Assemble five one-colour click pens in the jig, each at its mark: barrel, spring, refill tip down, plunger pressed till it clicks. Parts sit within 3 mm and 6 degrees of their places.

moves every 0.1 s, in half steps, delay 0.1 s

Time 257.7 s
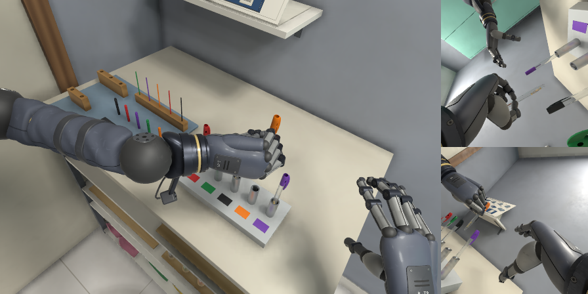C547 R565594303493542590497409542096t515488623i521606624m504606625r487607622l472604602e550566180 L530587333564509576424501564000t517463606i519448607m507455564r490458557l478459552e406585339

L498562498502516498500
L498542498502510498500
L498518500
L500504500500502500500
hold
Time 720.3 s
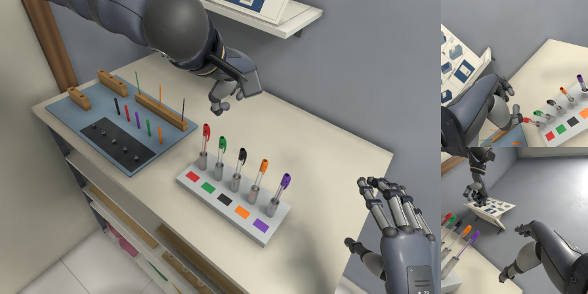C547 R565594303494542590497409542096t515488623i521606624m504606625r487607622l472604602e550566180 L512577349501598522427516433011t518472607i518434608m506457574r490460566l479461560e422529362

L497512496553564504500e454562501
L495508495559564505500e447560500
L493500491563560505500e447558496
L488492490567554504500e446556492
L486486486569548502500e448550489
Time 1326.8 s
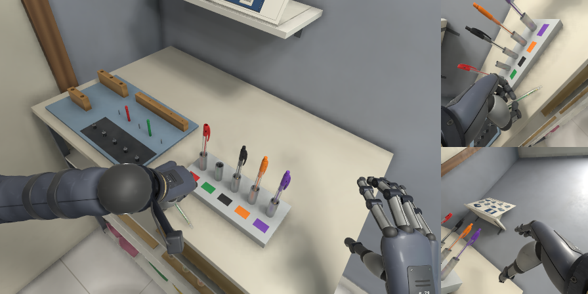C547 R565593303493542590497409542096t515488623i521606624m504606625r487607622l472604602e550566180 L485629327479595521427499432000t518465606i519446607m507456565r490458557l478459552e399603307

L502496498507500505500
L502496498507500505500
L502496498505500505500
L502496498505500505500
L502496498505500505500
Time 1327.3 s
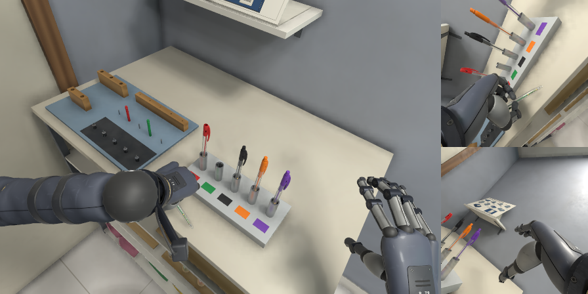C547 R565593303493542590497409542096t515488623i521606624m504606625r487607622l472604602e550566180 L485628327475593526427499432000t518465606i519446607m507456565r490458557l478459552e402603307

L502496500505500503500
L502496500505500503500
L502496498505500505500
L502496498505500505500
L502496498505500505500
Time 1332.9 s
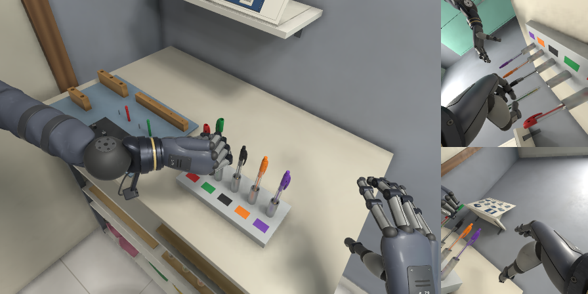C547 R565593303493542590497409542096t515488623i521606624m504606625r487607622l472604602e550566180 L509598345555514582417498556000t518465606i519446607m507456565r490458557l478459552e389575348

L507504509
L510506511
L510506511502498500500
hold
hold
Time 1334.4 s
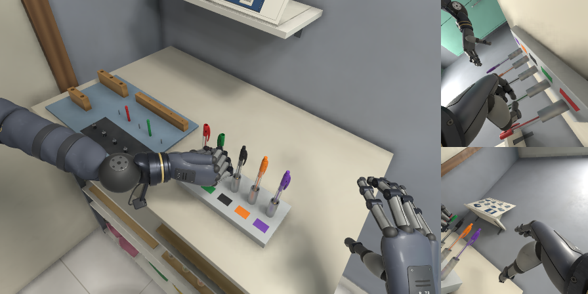C547 R565593303493542590497409542096t515488623i521606624m504606625r487607622l472604602e550566180 L510611348555514582417499556000t518465606i519446607m507456565r490458557l478459552e389581342

Lt500501500i500499500
Lt500503500i500498499
Lt500504500i500496499
Lt500504500i499493500m500500502r500501501l500500501
Lt500501500m500501505r500500502l500500503
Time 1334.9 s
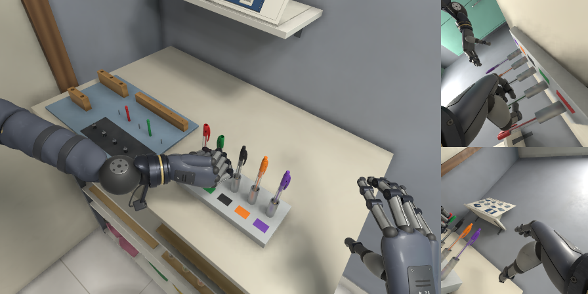C547 R565593303493542590497409542096t515488623i521606624m504606625r487607622l472604602e550566180 L510612348555514582417499556004t518468606i519443607m507456565r490458557l478459552e390581342

Lm500500506r501503504
Lm499500506r500501506l500500503
Lm499500504l501502503
Lr500499503l501502503
Lm500500502r500500502l501501503
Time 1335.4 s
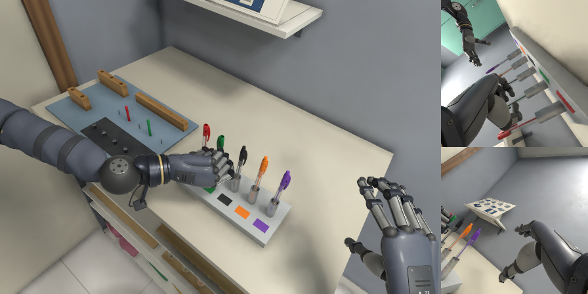C547 R565593303493542590497409542096t515488623i521606624m504606625r487607622l472604602e550566180 L510612348555514582417499556006t518468606i518438608m506456573r490459564l479461558e390581342

Ll500500502
Ll500500501
L495500491
L487498478
L474494463
L470482458
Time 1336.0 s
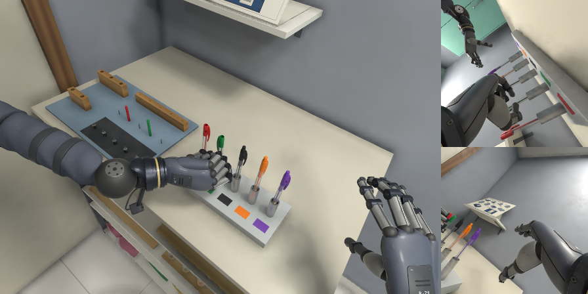C547 R565593303493542590497409542096t515488623i521606624m504606625r487607622l472604602e550566180 L508611345555514582417499556006t518468606i518438608m506456574r490460566l479461559e389581342

L479452469
L492420489
L500414500e505464534
L502428502e508466529
L500448500e507476519
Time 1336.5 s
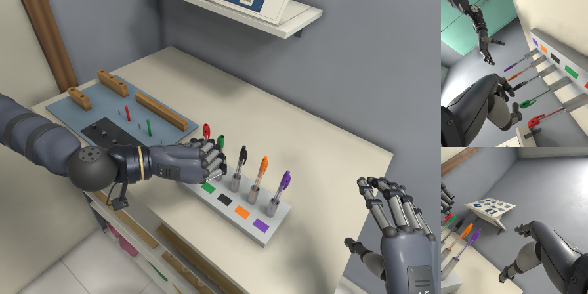C547 R565593303493542590497409542096t515488623i521606624m504606625r487607622l472604602e550566180 L505594340555514582417499556006t518468606i518438608m506456574r490460566l479461559e386575347

L500464498
L500482498
hold
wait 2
L498500500
R500494500498500500500
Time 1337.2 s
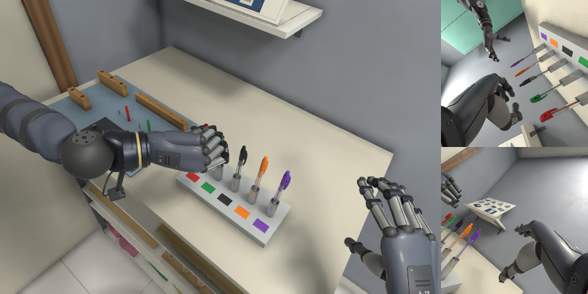C547 R565593303493542590497409542096t515488623i521606624m504606625r487607622l472604602e550566180 L505589340555514582417499556006t518468606i518438608m506456574r490460566l479461559e387573348

R500486500492500499500
R500472498486500498500
R499458496477500497500
R499448496471500498500 L500500500
R500446498469500498500
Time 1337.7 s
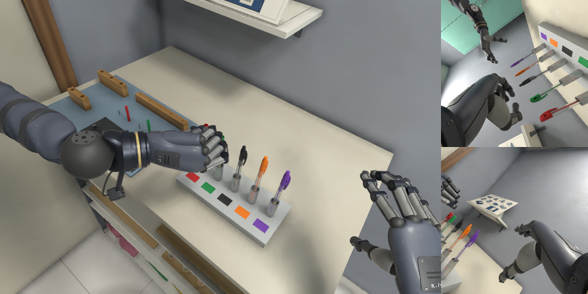C547 R565588303494552585496414551096t515488623i521606624m504606625r487607622l472604602e553559178 L505589340555514582417499556006t518468606i518438608m506456574r490460566l479461559e386573348

R500454498473500498500
R500466498482502499500
R502482498490502499500
R502492498496500499500
R500498498
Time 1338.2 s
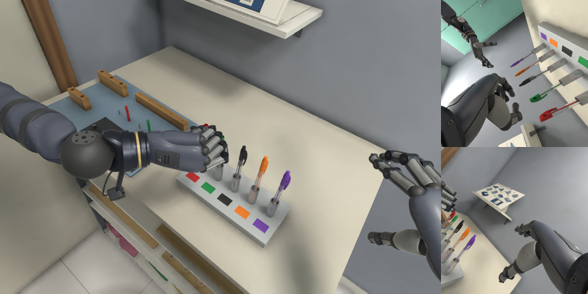C547 R565579302495568573496427568096t515488623i521606624m504606625r487607622l472604602e558543175 L505589340555514582417499556006t518468606i518438608m506456574r490460566l479461559e387573348

hold
hold
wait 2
Lt500503505i500496505m500500504
Lt500515515i500483516m499495523
Lt501529518i502468517m498472544
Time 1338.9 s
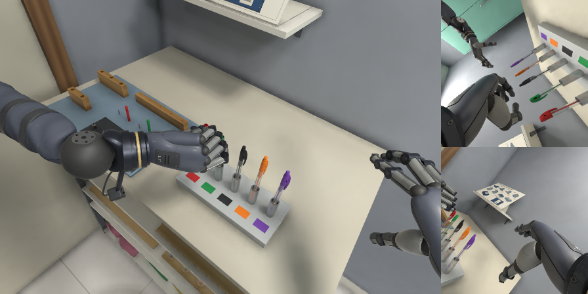C547 R565579301495568573495427568096t515488623i521606624m504606625r487607622l472604602e558542175 L505589340555514582417499556008t518469607i518437609m506457575r490460566l479461559e387573348

Lt499534511i503467509m500448542
Lt498528502i506477500m501446524
Lt497515498m502465506
Li503495499m501485500
Li501498500
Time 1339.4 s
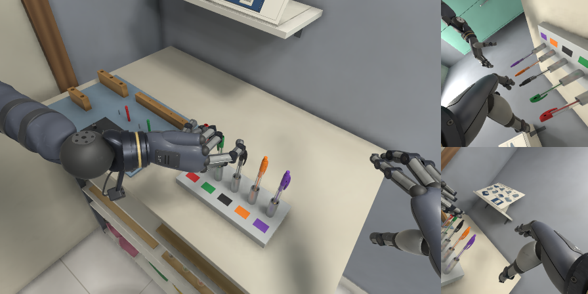C547 R565579301495568573495427568096t515488623i521606624m504606625r487607622l472604602e558542175 L505589340555514582417499556096t516510624i523396624m506399625r490460566l479461559e387573348

Lt500501500m500498500
L498496502498498500500t500487501i500512501m500509500
L493490507494498501500t500482501m500513500
L486486514486496502500t500485501i500512500m500512500
L479490523479492505500t500487500i500512500m500512500
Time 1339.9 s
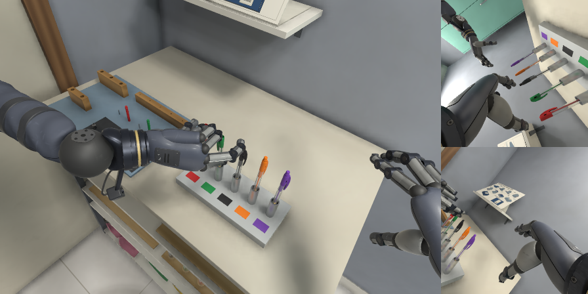C547 R565579301495568573495427568096t515488623i521606624m504606625r487607622l472604602e558542175 L504588340554516582417500555082t515500624i524404625m506403625r490460566l479461559e386573349

L472492530475488506500t500487500i500513500m500512500
L466492533471486506500t500488500i500512500m500512500
L465492537467486507500t500490500i500512500m500512500
L465494539465486509500t500491500i500512500m500512500
L464496542465486509500t500491500i500512500m500512500
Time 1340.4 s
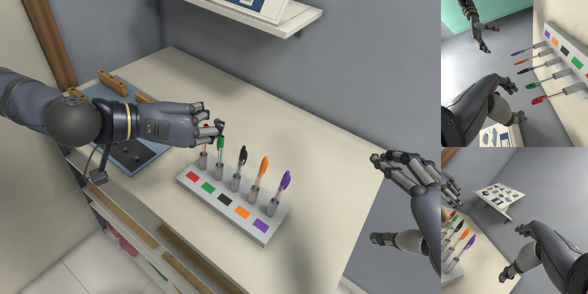C547 R565579301495568573495427568096t515488623i521606624m504606625r487607622l472604602e558542175 L496587348544539581411508545044t515482624i524423625m506421625r490460566l479461559e380566352

L462500542467486507500t500493500i500505500m500505500
L462504542467486507500t500497500i500504500m500505500
L464510542467484507500m500501500e471458508
L466516541465484507500t501492498i499506499m500505499r500500499l500500499e473460508
L467522539465486509500t500498500i500502500m500501500r500500501l501500500
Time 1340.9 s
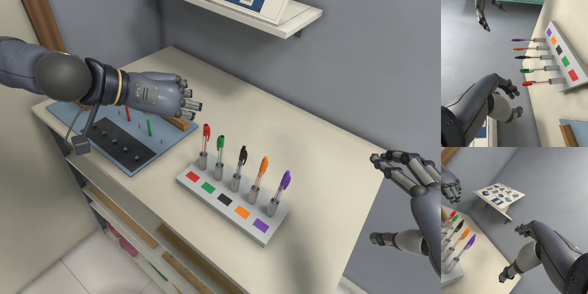C547 R565578301495568573495427568096t515488623i521606624m504606625r487607622l472604602e558542175 L485589360529568568405513528023t515473624i524435625m506433625r490460566l479461559e370553355

L467526539467486509500t500492498i500504499m500504499r500500499l500500499
L465532539467486507500t499503501i500497501m500500501r500500501l500500501
L463536540465486507500
L464538542465486507500t500505501i500497500
L466538541467486507500m500499500
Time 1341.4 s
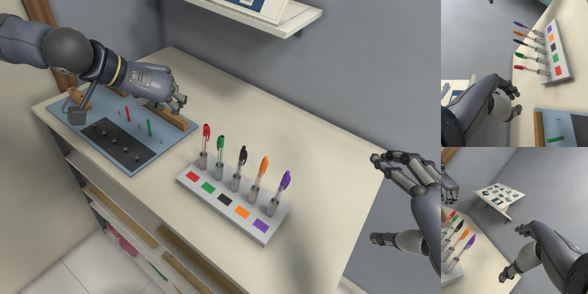C547 R565579301495568573495427568096t515488623i521606624m504606625r487607622l472604602e558542175 L476597369517586548402513512019t515470624i523435626m506435625r490460566l478461560e365548355

L464538544467486509500
L464538542465486509500
L464538542465486507500
L465538539467486507500
L469534537471488506500
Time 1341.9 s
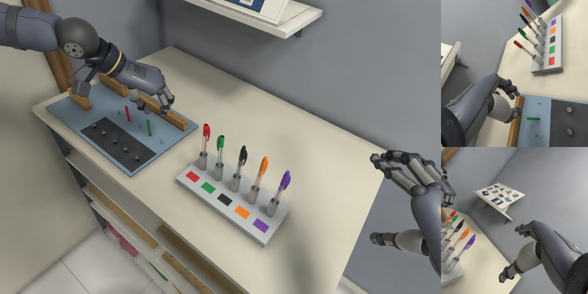C547 R565579301495568573495427568096t515488623i521606624m504606625r487607622l472604602e558542175 L466608380506598520400507496022t515472624i523435625m506434626r490460566l478461560e364544355

L474528530477490505500
L481520521482494505500
L490512512488496504500
hold
L498500500
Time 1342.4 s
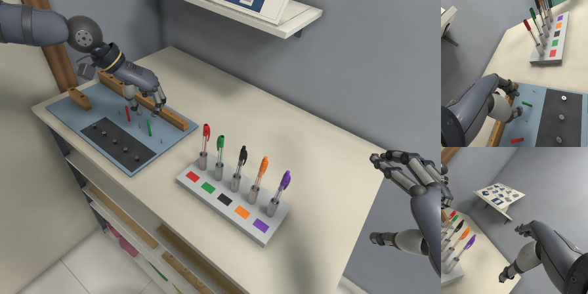C547 R565579301495568573495427568096t515488623i521606624m504606625r487607622l472604602e558542175 L460615386500600500401500488022t515472624i523435625m506434626r490460566l478461560e365545356

Lt500498500i500502500m500502500
Lt500495499i500501500m500503499r500500499l500500499
Lt500498500m500502500r500500499
Lt500496499i500501500m500502499
Lt500501500m500500501r500500501l501500500
L500500500t500497500m500502500r500499500
Lt500502501m500499500r500500501
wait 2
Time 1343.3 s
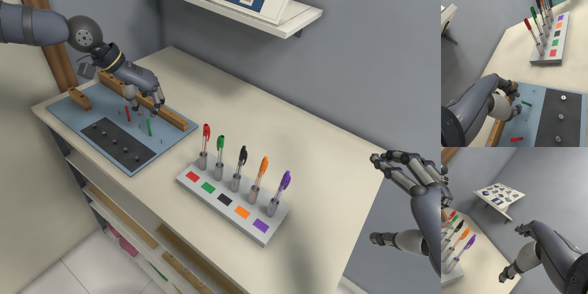C547 R565579301495568573495427568096t515488623i521606624m504606625r487607622l472604602e558542175 L460615386500600500401500487017t515469624i523437625m506437625r490460566l479461559e365545356

L501508496
L501516492
L501528492
L501534494
L500532498
L500524500
